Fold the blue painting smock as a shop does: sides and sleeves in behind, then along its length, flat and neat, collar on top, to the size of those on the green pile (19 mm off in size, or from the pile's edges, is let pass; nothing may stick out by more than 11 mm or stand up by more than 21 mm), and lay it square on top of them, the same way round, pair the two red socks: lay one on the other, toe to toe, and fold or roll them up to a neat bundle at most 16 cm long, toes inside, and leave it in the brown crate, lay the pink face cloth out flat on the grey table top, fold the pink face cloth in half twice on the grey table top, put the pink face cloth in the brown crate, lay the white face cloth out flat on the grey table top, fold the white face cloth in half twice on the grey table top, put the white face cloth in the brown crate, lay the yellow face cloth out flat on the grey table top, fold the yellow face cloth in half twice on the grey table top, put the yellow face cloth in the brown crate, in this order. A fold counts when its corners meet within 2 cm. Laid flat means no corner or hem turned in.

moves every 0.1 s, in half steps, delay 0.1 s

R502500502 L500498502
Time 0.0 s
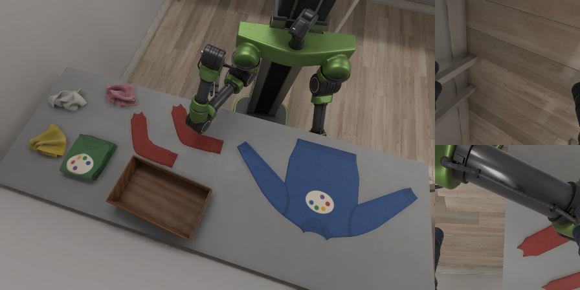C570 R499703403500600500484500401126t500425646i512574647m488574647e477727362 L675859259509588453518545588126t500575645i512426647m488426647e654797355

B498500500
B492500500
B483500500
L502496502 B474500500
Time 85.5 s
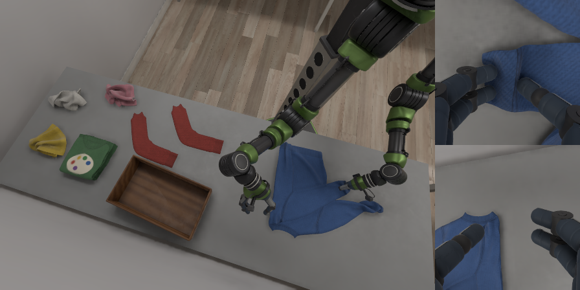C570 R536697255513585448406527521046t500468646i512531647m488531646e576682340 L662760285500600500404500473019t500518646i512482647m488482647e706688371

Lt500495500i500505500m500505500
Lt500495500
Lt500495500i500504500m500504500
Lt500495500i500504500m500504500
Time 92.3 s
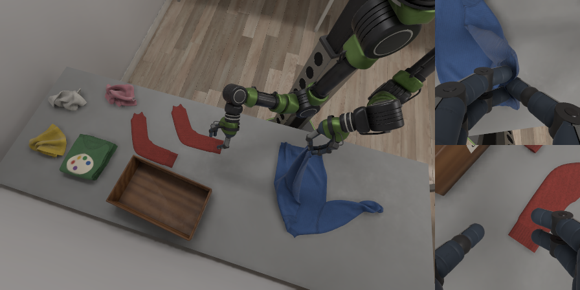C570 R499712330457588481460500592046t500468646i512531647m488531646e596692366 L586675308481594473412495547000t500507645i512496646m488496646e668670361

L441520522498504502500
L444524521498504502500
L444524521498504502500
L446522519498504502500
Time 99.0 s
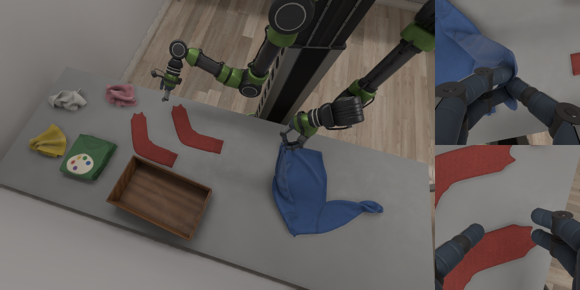C570 R435712391453588497493500600046t500468646i512531647m488531646e539692392 L566682314479594472414496552000t500507645i512496646m488496646e640688364

L455532480501504506500
L457530480501506508500
L457530480499506508500
L457530478499506508500
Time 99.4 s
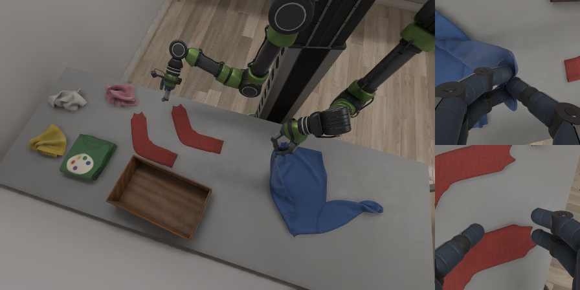C570 R435712391453588497493500600046t500468646i512531647m488531646e539692392 L558688310475593473416493554000t500507645i512496646m488496646e639688363

L457532480501504506500
L457532480501504506500
L457532480501506508500
L456532482
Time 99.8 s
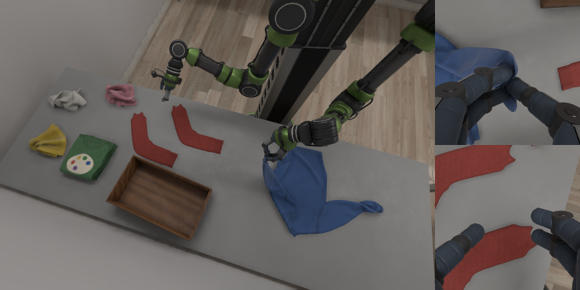C570 R435712391453588497493500600046t500468646i512531647m488531646e539692392 L549694305470592475418489557000t500507645i512496646m488496646e636686360

L456532484501504506500
L456532486501504506500
L456532486501506506500
L455532488501506506500
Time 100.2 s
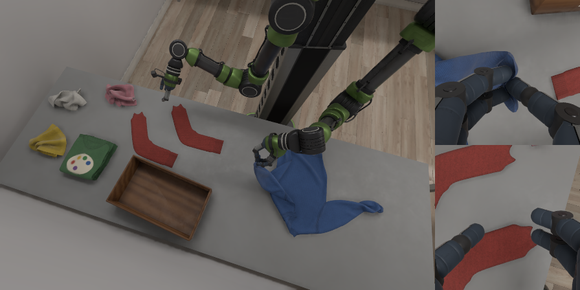C570 R435712391453588497493500600046t500468646i512531647m488531646e539692392 L541700302467591476420486559000t500507645i512496646m488496646e633685359

L455532488501506508500
L455534488501504506500
L455532488501504506500
L455532488501504506500
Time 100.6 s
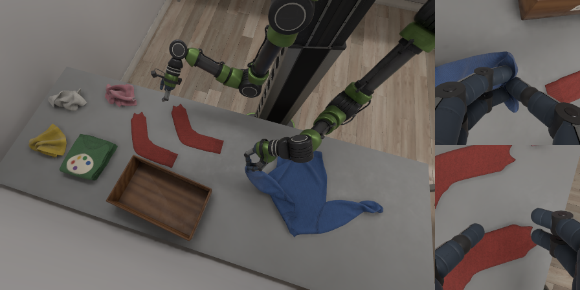C570 R435712391453588497493500600046t500468646i512531647m488531646e539692392 L533706300463590478423483561000t500507645i512496646m488496646e630683356

L455532488501506506500
L456532486501506506500
L455532488501504506500
L458534495503504507500
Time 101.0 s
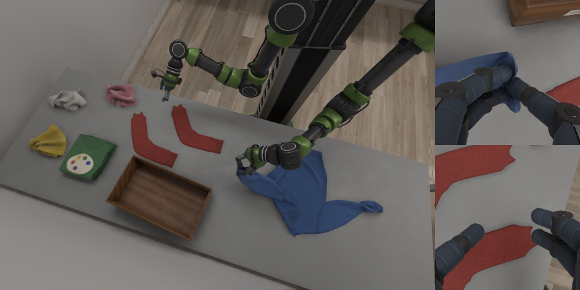C570 R435712391453588497493500600046t500468646i512531647m488531646e539692392 L524712297459589480425480564000t500507645i512496646m488496646e625680353

L459536503503504507500
L460540509503506505500
L458538511503506505500
L459540511503506505500
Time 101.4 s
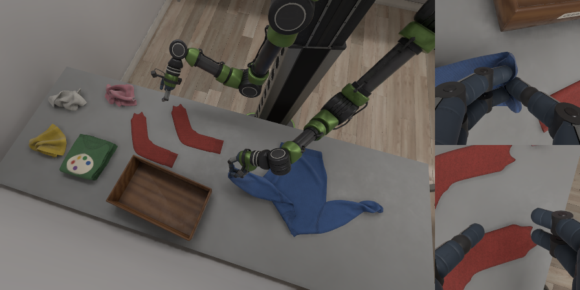C570 R435712391453588497493500600046t500468646i512531647m488531646e539692392 L516719297456588483428476565000t500507645i512496646m488496646e620676350

L459538511503506507500
L458538511503506507500
L461538514503506505500
L473536528504506503500
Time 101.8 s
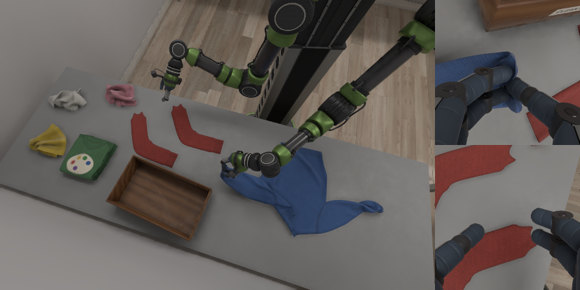C570 R435712391453588497493500600046t500468646i512531647m488531646e539692392 L508727298453587487431473567000t500507645i512496646m488496646e614671347

L487532542506506503500
L495530552506506501500
L497530554506506501500
L496530556506508501500
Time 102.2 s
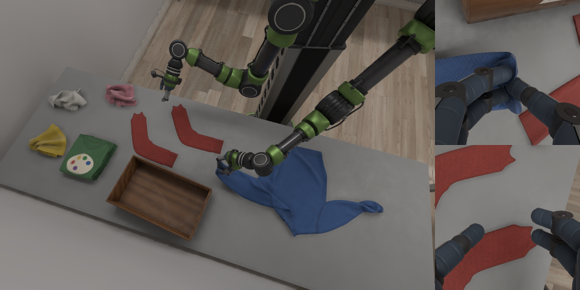C570 R435712391453588497493500600046t500468646i512531647m488531646e539692392 L504733304451587491434470569000t500507645i512496646m488496646e611668347

L497528554506508501500
L500518536
L501508520
hold
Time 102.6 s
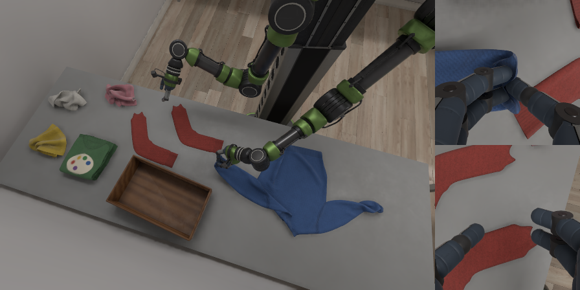C570 R435712391453588497493500600046t500468646i512531647m488531646e539692392 L503739313451587496437467570000t500507645i512496646m488496646e610669349

hold
hold
hold
R513494470504492501500t500505500i500495500m500495500 L530494505502496498500
R525492435508484501500 L557488512505492495500
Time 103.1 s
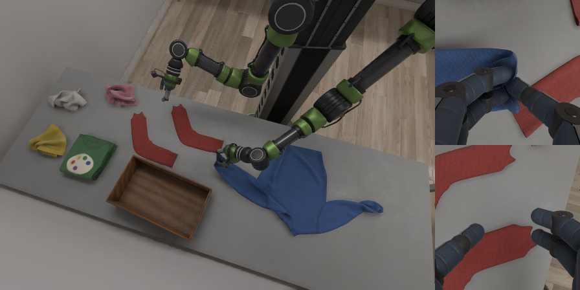C570 R435712391453588497493500600046t500468646i512531647m488531646e539692392 L503739314451587497437467570000t500507645i512496646m488496646e611670350

R536488411512478500500t500505500i500495500 L578486516507488493500
R540488408514476500500t500505500i500495500m500495500 L582482516508486491500
R538486407512476500500t500505500i500495500m500495500 L582484516508486491500
R536488409510476500500 L578486516508486491500
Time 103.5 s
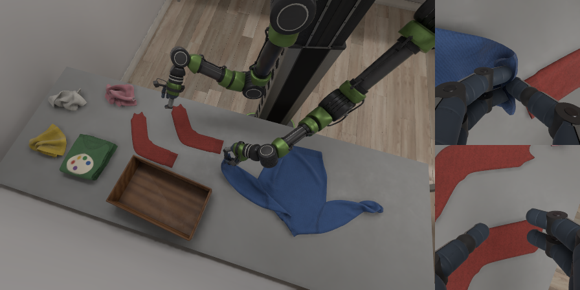C570 R440710377453588498482493598035t500474646i512526647m488526646e542693390 L514737316454589497432467565000t500507645i512496646m488496646e622679356

R540492411504474499500t500505498i500496499m500497499 L573492513508486491500
R547492417500474498500t500501500i500498500m500498500 L565498509507486493500
R554494420495474495500i500499500 L562502505505486493500
R556494420493474495500 L560502504505486493500
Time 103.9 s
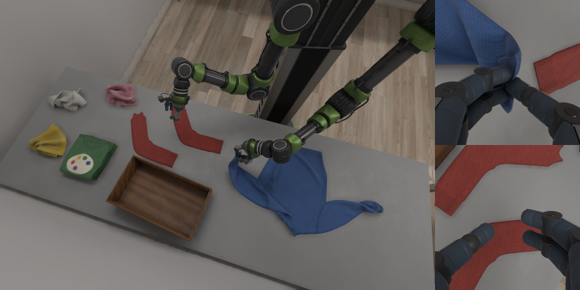C570 R448709359454589494465489593026t500478645i512521646m488522646e546693388 L528735318459591497424468556000t500507645i512496646m488496646e634687363

R556494422493474493500 L560502504506486491500
R554494422495474495500 L558502504506484491500
R554494422495474495500 L558502504505484493500
R554494420493474495500 L560502506505484493500
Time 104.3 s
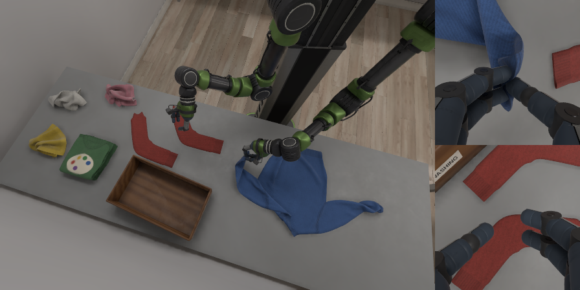C570 R458708344459590484450493587027t500478645i512521647m488521646e548693388 L539736319464593497417470548000t500507645i512496646m488496646e642689368

R554494420493474493500 L560502506507486493500
R554494422493474493500 L560502504507486493500
R554494422493474493500 L560504504505486493500
R554494422493474495500 L560504504506484491500
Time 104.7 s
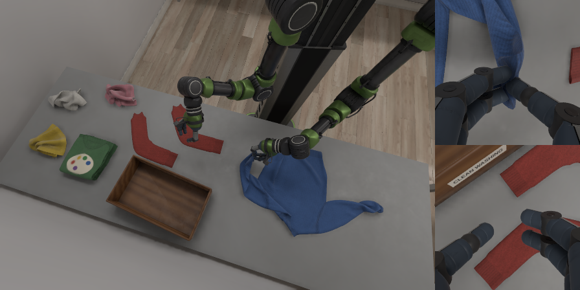C570 R467707331465591476439497579027t500478646i512521647m488521646e548693388 L548736320468595498413471540000t500507645i512496646m488496646e647691371

R554494420493474495500 L558502504506484491500
R556496422495474495500 L556502504505486493500
R561500427497476493500 L540502505
R570504433501478494500 L520500503502496498500
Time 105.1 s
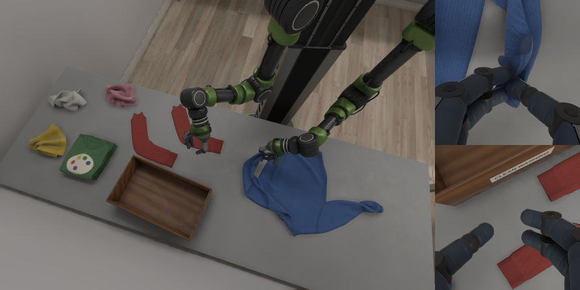C570 R476707317473591468427502568027t500478646i512521647m488521646e546693386 L559737320473596498408475530000t500507645i512496646m488496646e653692375

R576506438501478494500 L506500501500498498500
R575506440503478494500
R575508440503478492500
R577508440503480492500 L502498502
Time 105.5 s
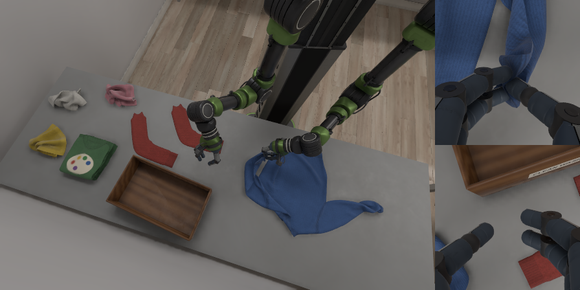C570 R491708303481592466417504556027t500478646i512521647m488521646e546693384 L561738320474597498407476528000t500507645i512496646m488496646e654693376

R577508440503480492500
R577506440503480494500
R577508440503478494500
R577508440503478494500
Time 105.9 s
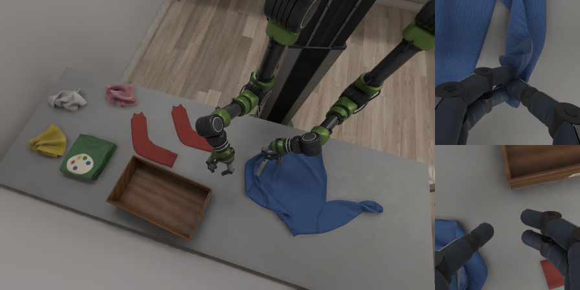C570 R503710294488594467412506547027t500478646i512521647m488521646e545693381 L561738320474597498407476528000t500507645i512496646m488496646e654693376

R578508438503478492500
R577508440503480492500
R576506438501480492500
R575510442503480494500
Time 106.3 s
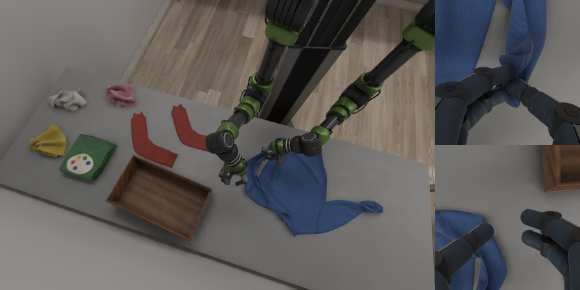C570 R517712282496595468407508535027t500478646i512521647m488521646e544692375 L561738320474597498407476528000t500507645i512496646m488496646e654693376

R571524451507486495500
R565540465511494498500
R561552474512498500500
R559556478512500500500
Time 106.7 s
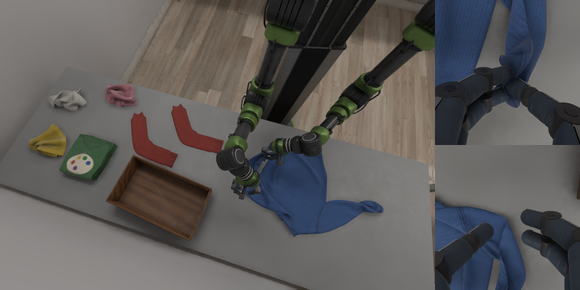C570 R530716273501596472404509527027t500478646i512521647m488521646e544691369 L561738320474597498407476528000t500507645i512496646m488496646e654693376

R559556476512500500500
R559556476512500500500
R559556476512500500500
R556554479512500500500
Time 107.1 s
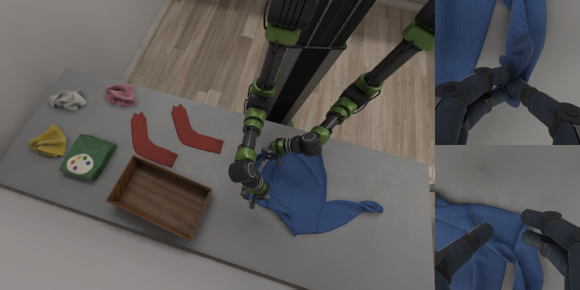C570 R540726269501598481404507528027t500478646i512521647m488521646e545690366 L561738320474597498407476528000t500507645i512496646m488496646e654693376

R539536486
R519516493
hold
hold
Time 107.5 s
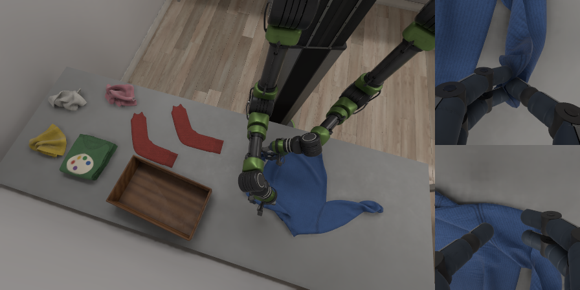C570 R548734266501599486404505528027t500478646i512521647m488521646e547689363 L561738320474597498407476528000t500507645i512496646m488496646e654693376

hold
hold
hold
R500498502
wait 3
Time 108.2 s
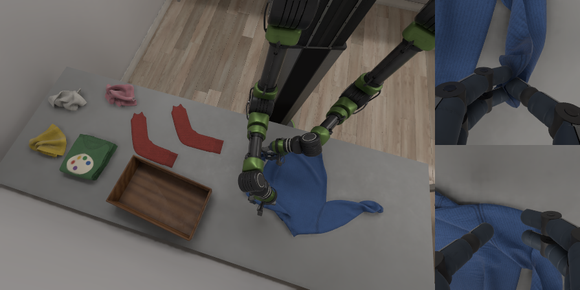C570 R547734266501599486404505528027t500478646i512521647m488521646e547689363 L561738320474597498407476528000t500507645i512496646m488496646e654693376

R503520507504504501500
R507540509508510501500
R508554512510512500500
R508556514512514500500
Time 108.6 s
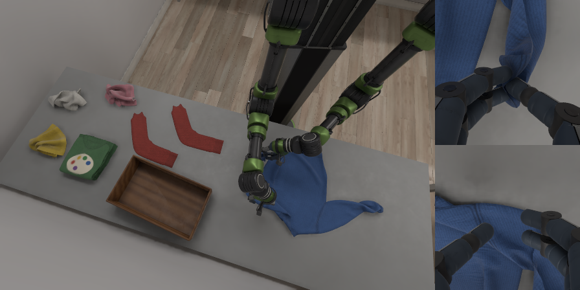C570 R548739267500599489405504532027t500478646i512521647m488521646e547689363 L561738320474597498407476528000t500507645i512496646m488496646e654693376

R506558513512514500500
R506558513510514500500
R508556514510514500500
R508554514510514500500
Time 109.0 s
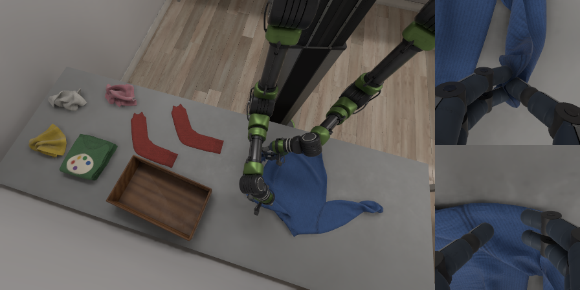C570 R549749269500600496408502540027t500478646i512521647m488521646e547689363 L561738320474597498407476528000t500507645i512496646m488496646e654693376

R507542509
R503530505
R502520502
R500518502
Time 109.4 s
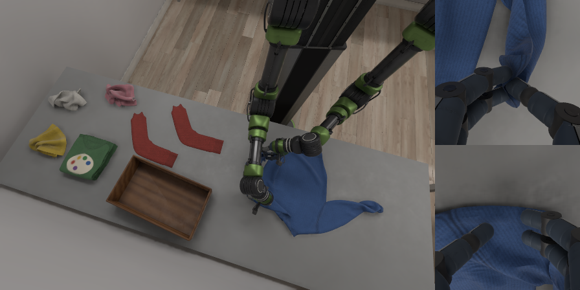C570 R549757270500600500410500544027t500478646i512521647m488521646e548689362 L561738320474597498407476528000t500507645i512496646m488496646e654693376

R500518502
R500516500
R502510500
hold
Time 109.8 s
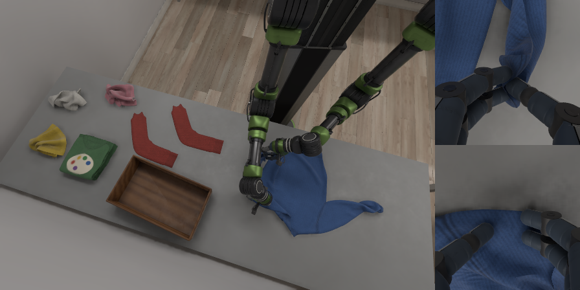C570 R549760270500600500410500544026t500478645i512521646m488521646e547689362 L561738320474597498407476528000t500507645i512496646m488496646e654693377

hold
Rt500499500m500501500
hold
Rt500503500i500496500m500497500
Rt500504500i500495500
Rm500496500
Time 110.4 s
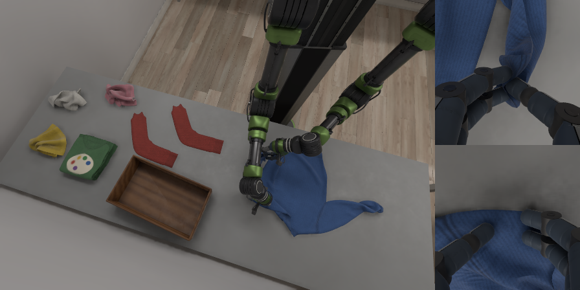C570 R549760270500600500410500544026t500478645i512521646m488521646e547689362 L561738320474597498407476528000t500507645i512496646m488496646e654693376

Rt500504500i500495500m500496500
Rt500504500i500495500
Ri500495500m500496500
Rt500504501i500495500
